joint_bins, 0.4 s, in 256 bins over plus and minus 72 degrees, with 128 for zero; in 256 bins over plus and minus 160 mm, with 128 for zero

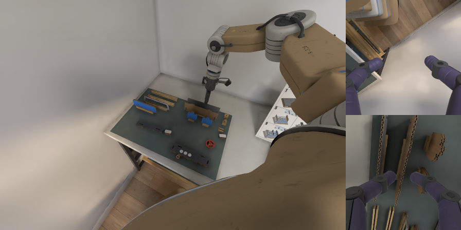R joints 95 47 -119 66 -69 16 -22, 423 -457 131, -4 5 -100, -68 73 6, 20, tips 0 -19 146, 0 18 147. L joints 10 143 49 130 -76 73 69, 179 297 503, 0 1 -100, 4 100 1, 60, tips 0 39 146, 0 -38 146. Torso joints 588. Base. Head -31 52. Camera 80 -41 651, 53 -32 -78, -52 -85 0

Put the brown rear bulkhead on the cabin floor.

118 123 132 119 133 129 141 40 128 128 128 128 128 128 128 128 128 128 128 128 128 122 128 128 128 128 128 128 128 128 128 128 128 128
